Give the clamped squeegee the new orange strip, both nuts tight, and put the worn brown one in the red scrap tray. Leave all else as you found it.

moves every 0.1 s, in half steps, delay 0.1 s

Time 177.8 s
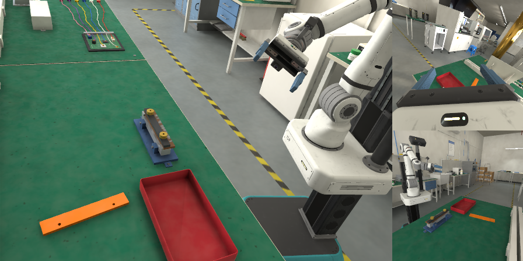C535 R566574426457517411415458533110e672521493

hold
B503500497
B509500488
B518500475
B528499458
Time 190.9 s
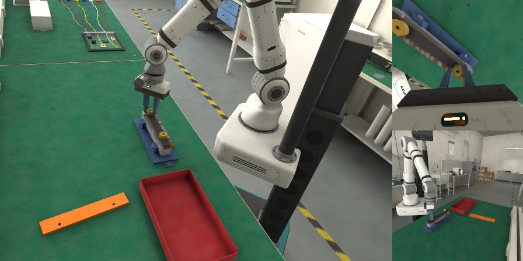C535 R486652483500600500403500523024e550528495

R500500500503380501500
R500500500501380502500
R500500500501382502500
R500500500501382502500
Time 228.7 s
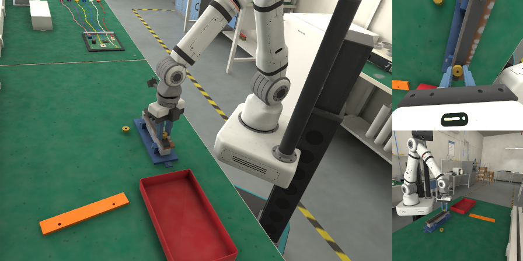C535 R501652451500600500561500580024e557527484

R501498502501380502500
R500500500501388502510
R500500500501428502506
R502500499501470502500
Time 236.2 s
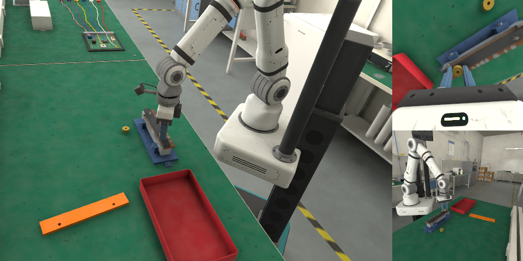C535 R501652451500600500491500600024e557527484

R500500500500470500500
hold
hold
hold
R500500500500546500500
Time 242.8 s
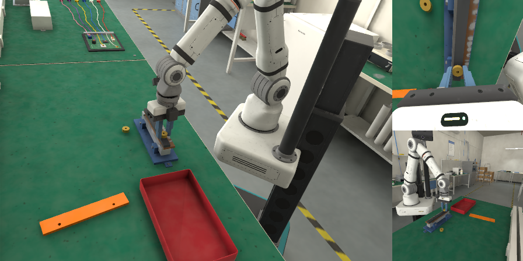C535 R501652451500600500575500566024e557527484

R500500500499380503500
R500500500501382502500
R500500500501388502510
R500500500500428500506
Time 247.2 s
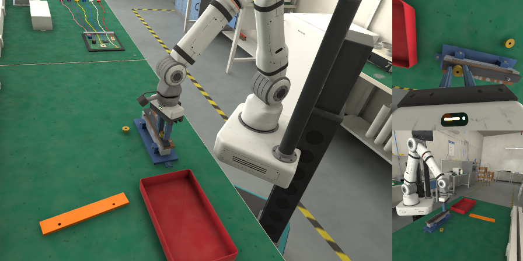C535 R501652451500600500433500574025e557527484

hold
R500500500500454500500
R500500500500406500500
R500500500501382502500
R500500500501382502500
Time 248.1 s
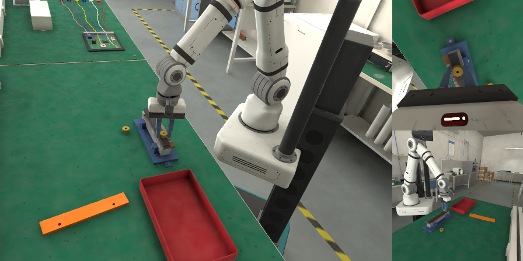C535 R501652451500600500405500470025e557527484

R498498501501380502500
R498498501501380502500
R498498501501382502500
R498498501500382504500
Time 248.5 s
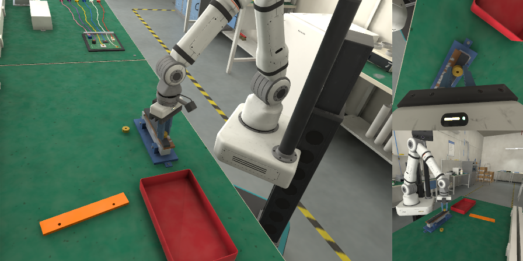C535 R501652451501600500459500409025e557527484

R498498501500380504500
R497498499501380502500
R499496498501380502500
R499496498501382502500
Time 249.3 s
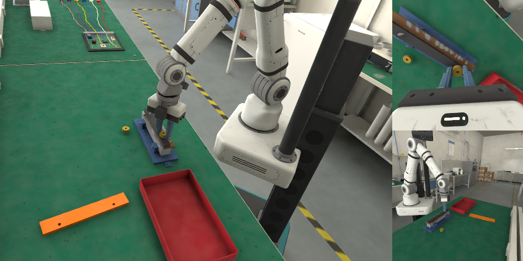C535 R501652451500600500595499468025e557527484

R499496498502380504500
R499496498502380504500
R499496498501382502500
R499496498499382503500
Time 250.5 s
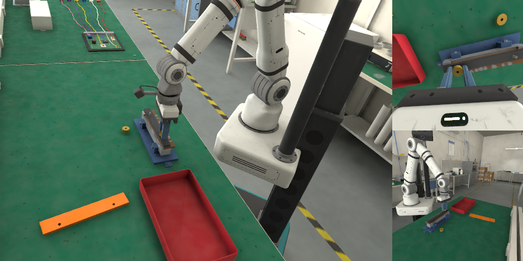C535 R501651451499600500470500595025e558526484

R501490502500500500500
R497480499
R482472492500508500500
R465474482500520500500
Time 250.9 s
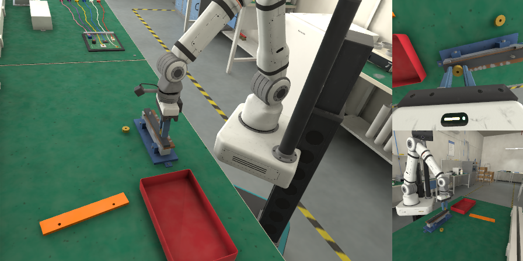C535 R501648451499600500470500595025e559526485

R447482474500530500500
R441494471500538500500
R441508471500540500500
R447522474500540500500
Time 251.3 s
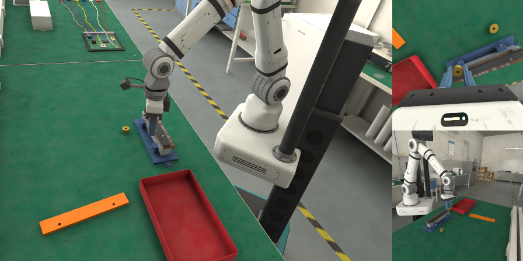C535 R490646446500600500492500600025e554528482

R457538480500540500500
R469552485498540501500
R484566491498540501500
R493570495498536501500
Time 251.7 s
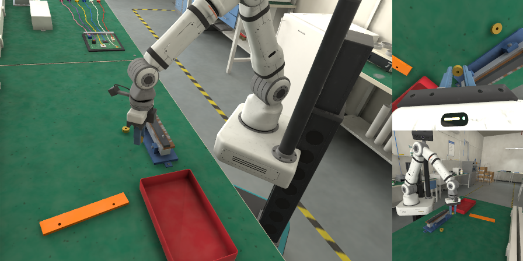C535 R482654442500600500520500598025e545534477

R499566498500522500500
R500554500
R500536500500502500500
R500522500500500500513
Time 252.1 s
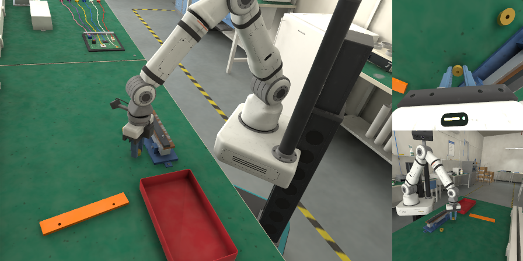C535 R482667441500600500533500594025e538540473

R500510500
R501504502500500500500
hold
hold
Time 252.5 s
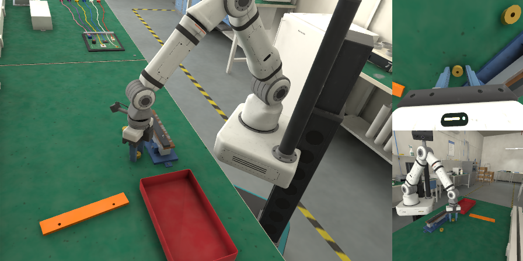C535 R482669441500600500533500594038e536541472

hold
R500484500
R500464500501502502500
R499436503505518513503
R499418510512534526500
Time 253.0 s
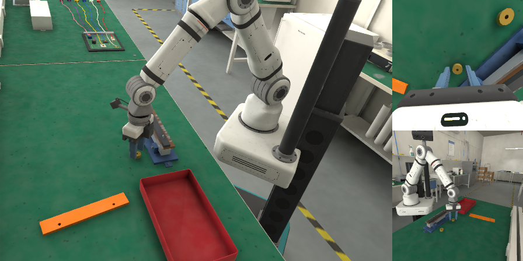C535 R482664442499600500535500594038e538540473

R507412526519548535500
R514422542526554538500
R525442562529558537500
R531458574534558534500
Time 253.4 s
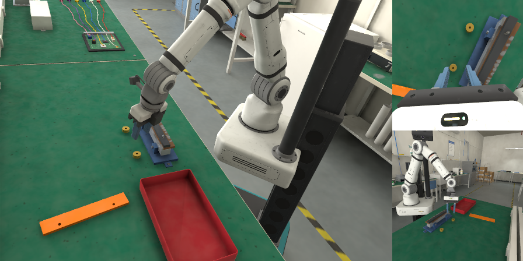C535 R483648448477596519564500577041e552531476

R540476581536554528500
R541488580536548524500
R535496568527538517500
R526498547519524510500
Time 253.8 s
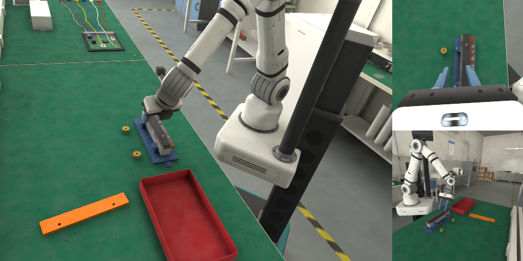C535 R491643464471583549587501550041e558528476

R514500526509512504500
hold
hold
hold
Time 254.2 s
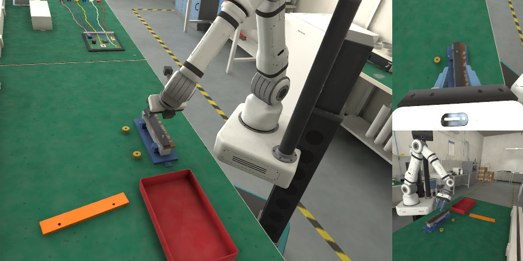C535 R493643468473579555590501543041e558529476

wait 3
R500508500500500500490
R500518500
R500532500
R502540499
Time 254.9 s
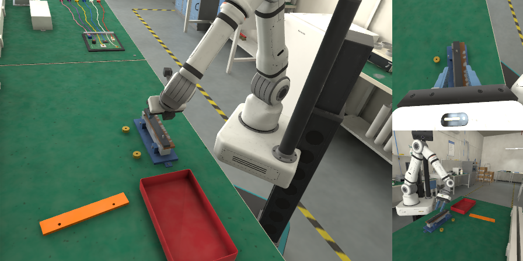C535 R493644468473579555590501543038e557529475

R503538501
R500532500
R500522500
R500514500
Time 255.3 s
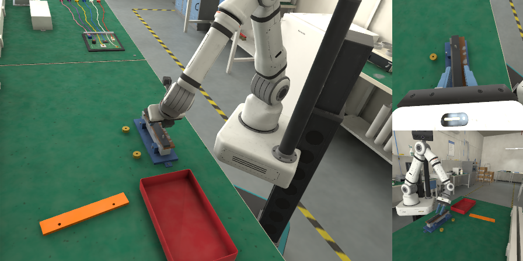C535 R493652468473579556590501543031e553532472

R500506500
hold
hold
R500500500501500497469
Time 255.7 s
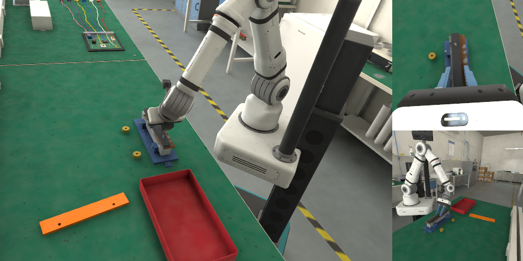C535 R493654468473579555590501543031e551533471

hold
R500500500500500500500
hold
hold
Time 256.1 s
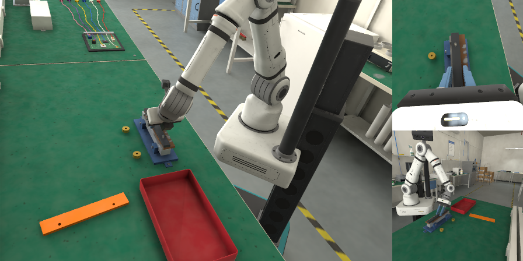C535 R493654468474579556590500543022e551533471

hold
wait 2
R500490500
R500480500
R500468500
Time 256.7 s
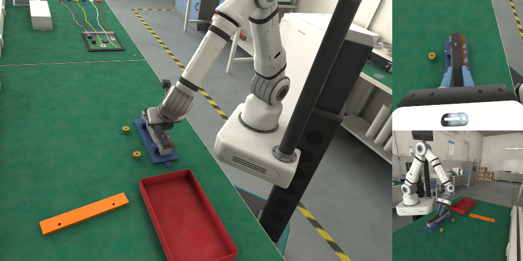C535 R493653468474579556590500543021e552533471

R496462497
R478456489
R454454477
R425466466
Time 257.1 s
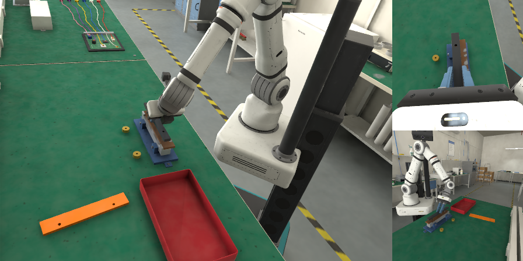C535 R490645467473579555590500543021e554531474

R404484457
R391498450
R394510451
R411538458
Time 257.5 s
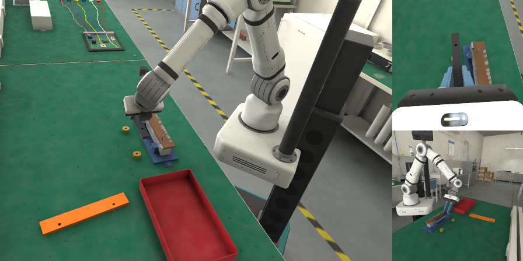C535 R474642459474579556591500542021e546536469

R430568468
R460586481
R485586492
R500574500
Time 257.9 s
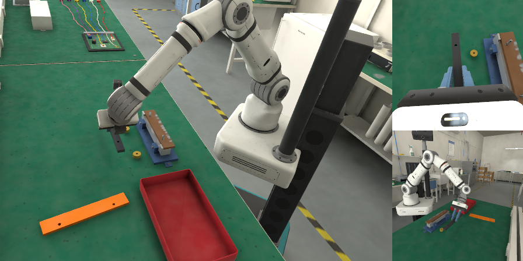C535 R459653452474579556591500542021e533549462

R503560501
R500540500
R500524500
R500508500
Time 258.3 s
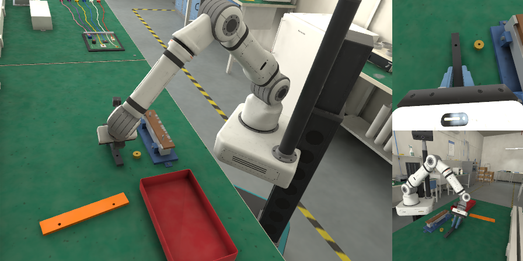C535 R459666452474579556590500543021e528555458

hold
R502500499
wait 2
R500500500500500500515
hold
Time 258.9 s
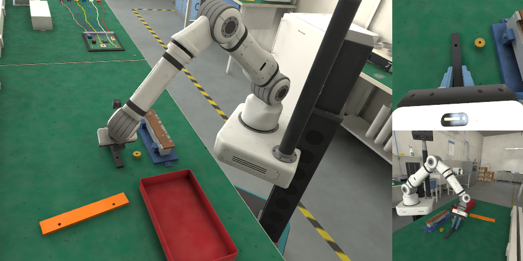C535 R459667452473579556590500543021e528556458

hold
hold
hold
hold
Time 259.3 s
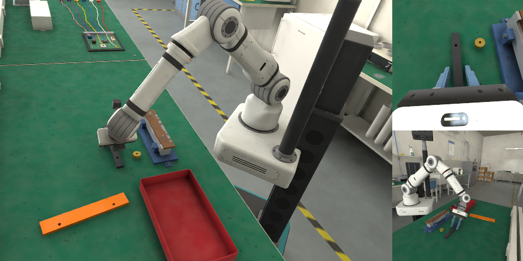C535 R459667452474579556590500543036e528556458

R500492500500500500514
R500476500
R501448502
R504420503
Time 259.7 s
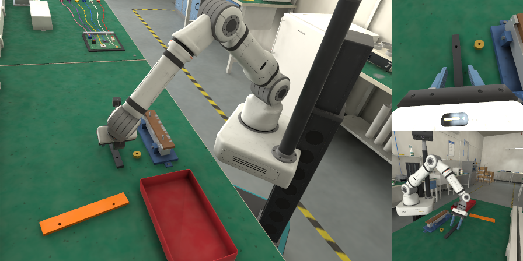C535 R459664452474579556590500543050e529555458

R521408509
R548414522
R576440536
R596470546
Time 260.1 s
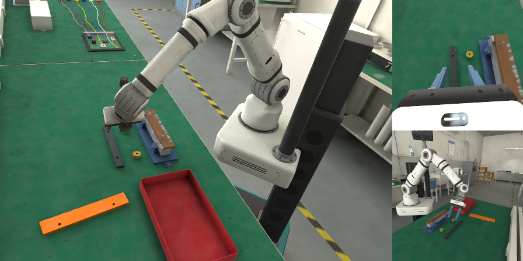C535 R465647455473579555590501543050e537544464

R604492548
R606500549
R597508545
R581522536
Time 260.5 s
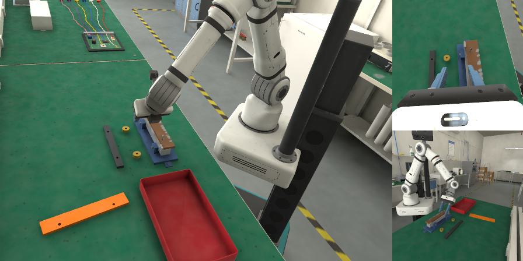C535 R486645465473579555590501543050e550533471

R554536523
R525544512
R506542503
R500532500
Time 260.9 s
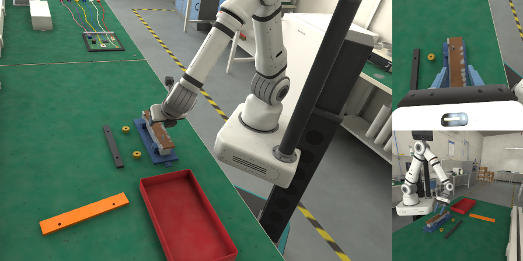C535 R495653469473579556590501543050e554531472

R500518500
hold
hold
R500500500500500500460
R500500500500500500460
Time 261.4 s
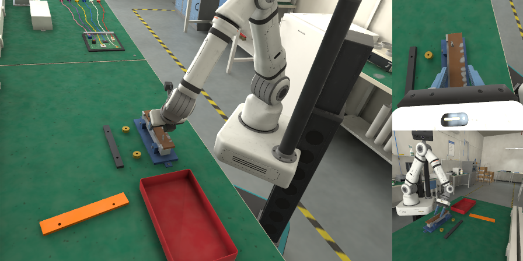C535 R495656469473579556590500543050e551533470

R500500500500500500460
R500498500500500500460
R500498500500500500460
hold
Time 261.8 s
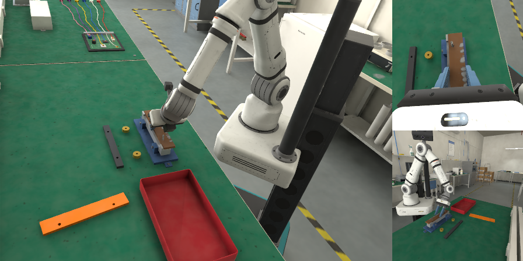C535 R495656469473579556590500543039e551533470

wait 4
R500490500
R500480500
R502472499
R502468499
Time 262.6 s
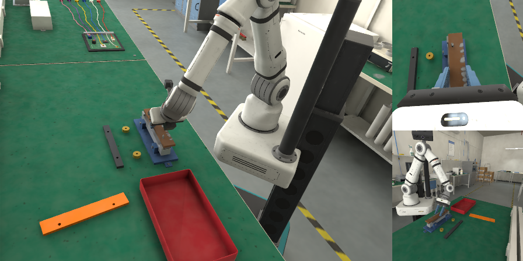C535 R495653469473579556590500543039e552533471

R502460492
R507454480
R518462445500498500500
R527476417500496500500
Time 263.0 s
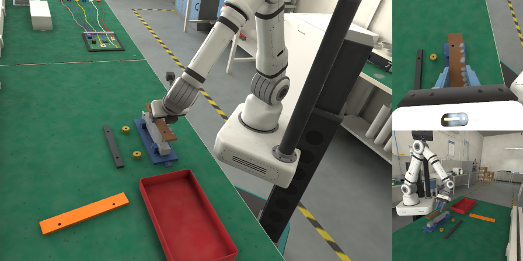C535 R496645466473579556590500543039e557530474

R534490395500494500500
R537496389500492500500
R538498386500492500500
R535500385500492500500
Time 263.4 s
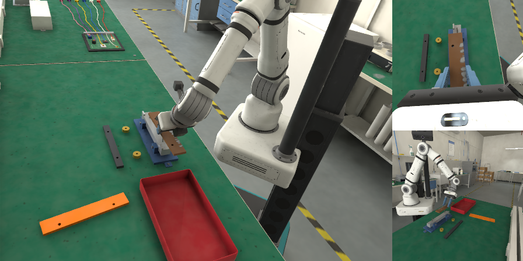C535 R503643445470578554588501547039e561531466

R535502385499492498500
R536502387499490498500
R536500387500490500500
R538500386500492500500
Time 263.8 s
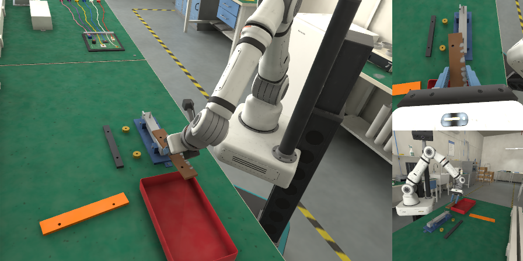C535 R510643422468579553585500552039e563536454

R537502384500492500500
R536502387500492500500
R535500392498492501500
R532500400497494499500
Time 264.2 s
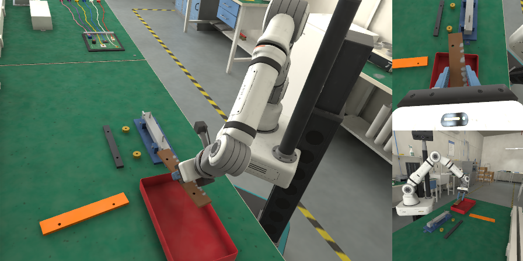C535 R518643399465578551582500557039e566544442

R526500422
R516500446500498500500
R506500474
R502500492
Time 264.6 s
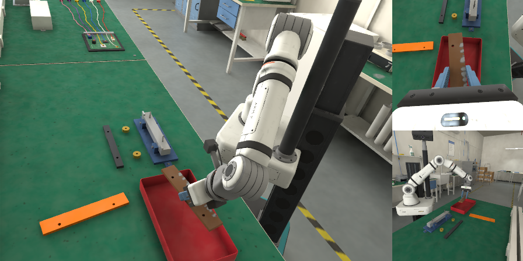C535 R523643384463579550581500559039e569552433

hold
hold
hold
R497510499
R495526498
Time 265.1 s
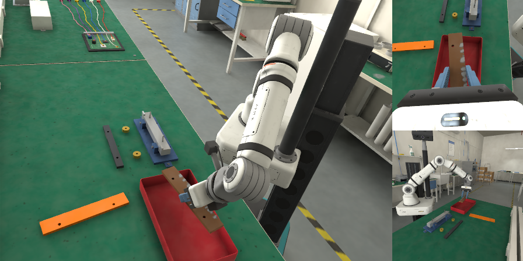C535 R523643384463579550581500559039e569552432

R495550498
R495568498
R496574497
R496570497
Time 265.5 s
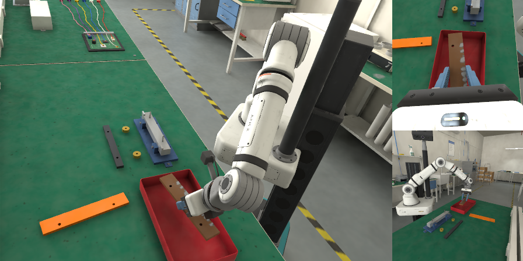C535 R522652384463578550581500559039e567557429

R498556501
R500542500
R500526500
R500516500
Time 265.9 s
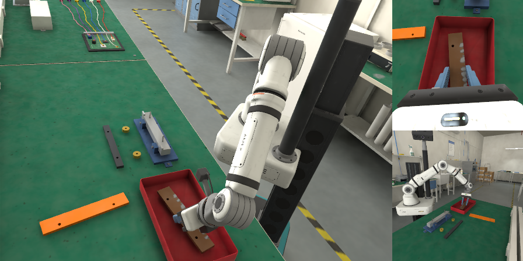C535 R521664384463579550581500559039e566563425

hold
R500502500500500500510
R500502500500500500509
hold
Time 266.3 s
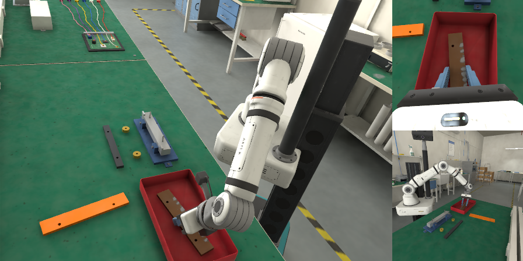C535 R521666383463579550581500559039e565564424

hold
hold
hold
R501482502500500500514
R498458501500498500500
